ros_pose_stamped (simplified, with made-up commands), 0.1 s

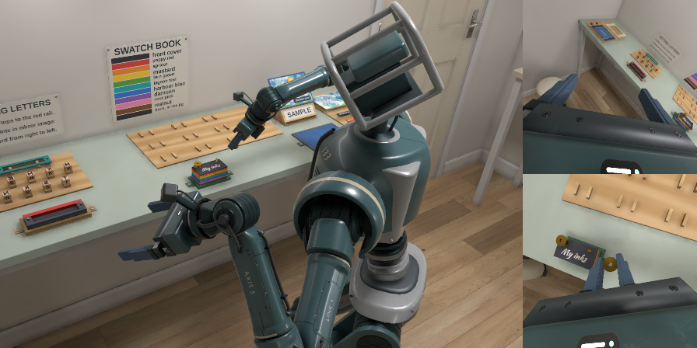R 481 -280 103, 51 -3 -86, -5 -100 1, 23. L 367 429 314, 88 0 -48, 9 -98 17, 110. Base. Camera -64 1063 934, 26 -80 -54, -93 -36 7
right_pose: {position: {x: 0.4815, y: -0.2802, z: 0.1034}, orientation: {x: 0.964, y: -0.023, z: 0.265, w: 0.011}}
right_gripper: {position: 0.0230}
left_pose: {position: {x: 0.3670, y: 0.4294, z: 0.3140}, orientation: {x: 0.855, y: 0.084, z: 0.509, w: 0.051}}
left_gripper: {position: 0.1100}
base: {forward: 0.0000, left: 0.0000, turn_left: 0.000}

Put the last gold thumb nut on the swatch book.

right_pose: {position: {x: 0.4954, y: -0.2465, z: 0.0974}, orientation: {x: 0.964, y: -0.006, z: 0.265, w: 0.006}}
right_gripper: {position: 0.0118}
left_pose: {position: {x: 0.3669, y: 0.4292, z: 0.3145}, orientation: {x: 0.855, y: 0.084, z: 0.510, w: 0.051}}
base: {forward: 0.0001, left: 0.0000, turn_left: 0.000}
